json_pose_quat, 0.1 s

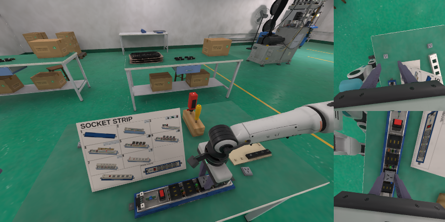R 332 -222 866, 0 -1 -100, 100 0 0, 37. L 350 340 1108, 0 0 -100, 100 0 0, 61. Base. Camera 154 -21 1391, 77 -19 -61, -24 -97 0
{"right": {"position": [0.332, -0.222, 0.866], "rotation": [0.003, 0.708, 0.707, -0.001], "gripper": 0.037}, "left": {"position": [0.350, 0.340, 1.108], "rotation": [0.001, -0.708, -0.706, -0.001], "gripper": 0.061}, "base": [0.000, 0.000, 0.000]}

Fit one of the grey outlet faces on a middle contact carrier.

{"right": {"position": [0.332, -0.222, 0.860], "rotation": [0.002, 0.707, 0.707, -0.001], "gripper": 0.000}, "left": {"rotation": [0.002, -0.708, -0.706, -0.002]}}
